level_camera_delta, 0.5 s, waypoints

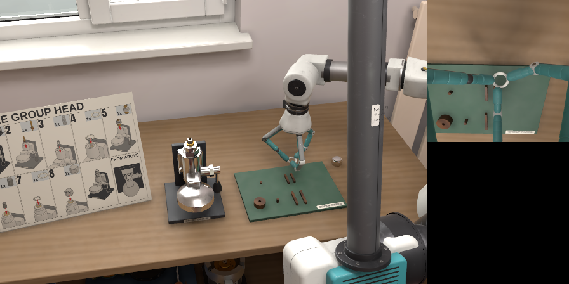R 208 909 1052, -1 100 1, 95 1 -32, 20, tips 0 -13 167, 20 11 167, -13 7 167. Base. Camera 928, -1 61 79, 100 2 0

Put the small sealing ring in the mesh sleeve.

R441362475542476521485t500508496i489494495m511494494 B500500500
